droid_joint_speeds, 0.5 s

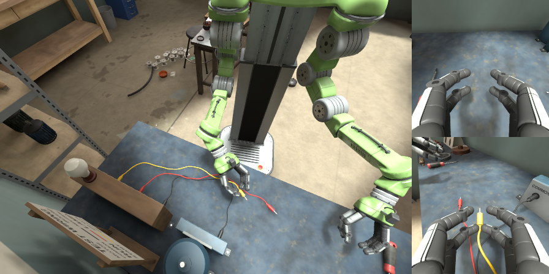R joints 2 -39 74 71 65 -77 62, 554 -58 884, 60 60 -53, 71 -71 -1, 21, tips 18 -19 147, 18 19 147, -18 8 143, -18 -10 143. L joints 26 -14 74 46 63 -80 64, 658 309 909, 76 -29 -58, -36 -93 0, 35, tips 18 26 147, 18 -26 147, -18 -26 146, -18 26 146. Torso joints 632. Base. Camera 793 -118 1594, -53 -14 -84, -20 98 -3

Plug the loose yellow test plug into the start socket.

[-0.13, -0.08, 0.07, 0.05, -0.85, 0.50, 0.67, 0.83, 0.000, 0.000, 0.000, 0.000, 0.000, 0.000, 0.000, 0.000, 0.000, 0.000, 0.000, 0.000, 0.00, 0.00, 0.00, 0.00, 0.00, 0.00, 0.00, 0.72, 0.000, 0.000, 0.000, 0.000, 0.000, 0.000, 0.000, 0.000, 0.000, 0.000, 0.000, 0.000, 0.000, 0.000, 0.000, 0.000]
